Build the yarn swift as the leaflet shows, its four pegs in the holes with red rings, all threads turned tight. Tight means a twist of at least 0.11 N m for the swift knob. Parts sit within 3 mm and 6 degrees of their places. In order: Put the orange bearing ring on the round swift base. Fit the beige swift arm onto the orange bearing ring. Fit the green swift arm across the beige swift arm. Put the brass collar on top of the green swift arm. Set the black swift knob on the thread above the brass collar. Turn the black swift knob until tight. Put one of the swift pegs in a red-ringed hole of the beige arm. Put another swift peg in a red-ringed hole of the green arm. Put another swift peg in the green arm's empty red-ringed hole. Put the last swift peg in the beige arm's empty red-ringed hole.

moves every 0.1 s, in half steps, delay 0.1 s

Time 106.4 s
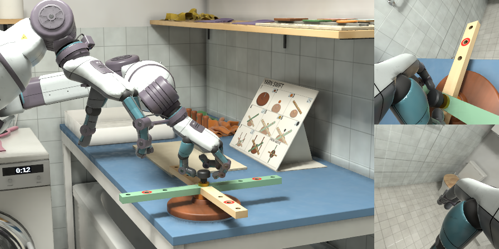C511 R464567540500600500587500450119t521486652i530630654m506630655e348572523 L510617655504597522402499521026t524474633i525409635m509446593e448557762

L498500499503402499500e498480390
L497500501503412499500
L497500501504426500500
L498498499504440500500
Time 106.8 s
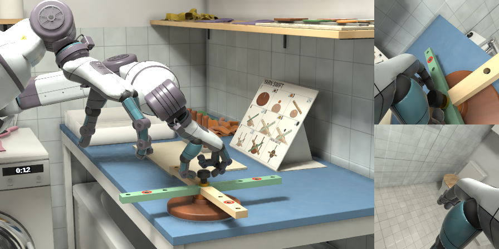C511 R464567540500600500587500450119t521486652i530630654m506630655e347572523 L509617655489597520411499455026t524474633i525409635m509446593e448555741

L498500499504464500500
L498500499503486499500
hold
hold
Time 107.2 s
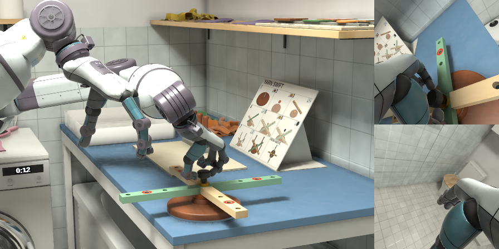C511 R464567540500600500587500450119t521486652i530630654m506630655e347572523 L509617655484597518423499436026t524474633i525409635m509446593e448558732

Lt500499500
Lt500496500i500504500
Lt500495500i500505500
Li500505500
Lt500497500i500505500
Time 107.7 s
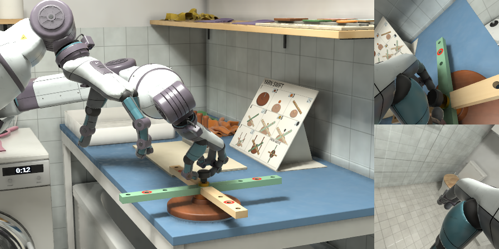C511 R464567540500600500587500450119t521486652i530630654m506630655e347572523 L509617655484597519423500436021t524471633i525413635m509446593e448558732

Li501505500
Lt500502500i500501500
Lt500499499i500503498m500500498
L500500500t501494498i501506497m500501496
Lt501492498i501507497
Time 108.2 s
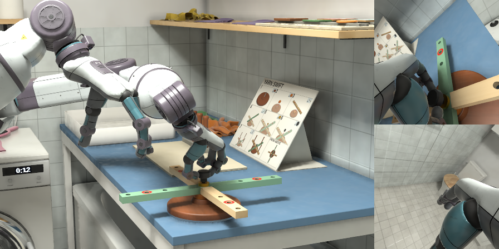C511 R464567540500600500587500450119t521486652i530630654m506630655e347572523 L509617655484597519423500436018t524470633i526417635m509446592e448558732

Lt501492498i502509497m500500496
L500498500500512500500t501492498m500500496
L501498498500528500500m500500496e499472525
L503498499501550498500i501509497m500500496e495456546
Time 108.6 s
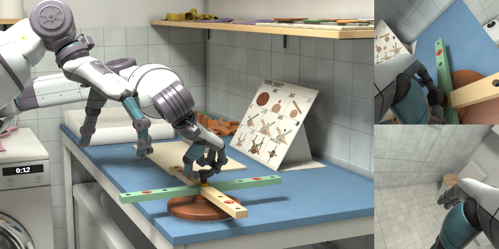C511 R464567540500600500587500450119t521486652i530630654m506630655e347572523 L509617655485597520419500441016t524468633i526417635m509446586e448558733

L503500499501568498500m500500496
L503500499500586500500
L504500498499598502500m500500497
L503500499499602502500
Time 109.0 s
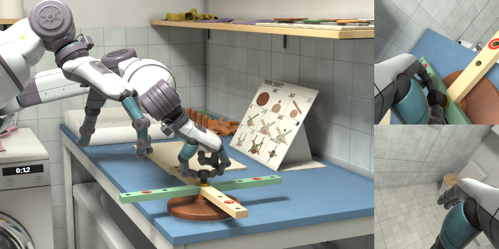C511 R464567540500600500587500450119t521486652i530630654m506630655e347572523 L510617655498597525400500491016t524468633i526417635m509446582e448552746

L501500498497602501500m500499498
L502500497497602501500e492532599
L500500496499602502500m500498499e488514584
Re503504499 L500500496499592502500e485480559
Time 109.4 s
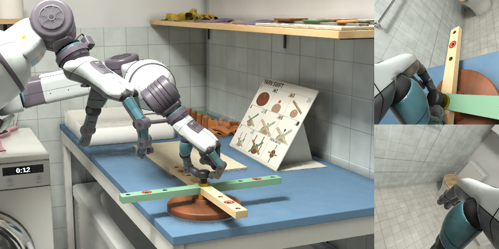C511 R464567540500600500587500450119t521486652i530630654m506630655e347571523 L511617655515597521421499561016t524468633i526417635m509445580e447557767

Re503504499 L500500496496578502500e484468537
L499500497496570502500
Re499500502 L499500497498566503500e503542518
L499500497499566502500
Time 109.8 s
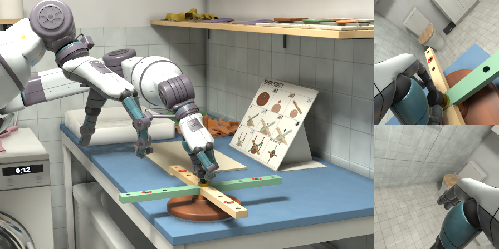C511 R464567540501600500587499450119t521486652i530630654m506630655e347572523 L512617654523597510461500592017t524468633i526417635m509444579e445554776

L499500497499568502500
L498500496501570503500e514566478
L498502496502574501500
L498502496502578501500
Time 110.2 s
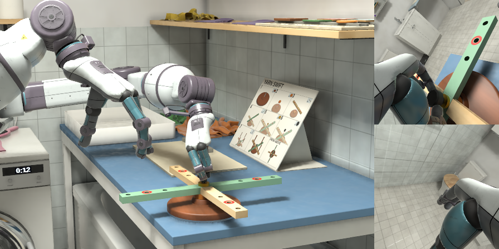C511 R464567540500600500587500450119t521486652i530630654m506630655e347572523 L512617653524597496516500599017t524468633i526417635m509444579e447567776

L498502499502586501500e518538419
L498502499503594502500
L497502498504592500500
L498502499504586500500e507492375
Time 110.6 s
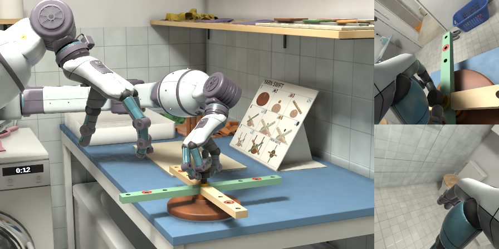C511 R464567540500600500587500450119t521486652i530630654m506630655e347571523 L511617652517597481573501569017t525468633i526417635m509444579e450576761

L498502499504570500500
L498500499504554500500
L499500502506532499500
L499502502506514499500
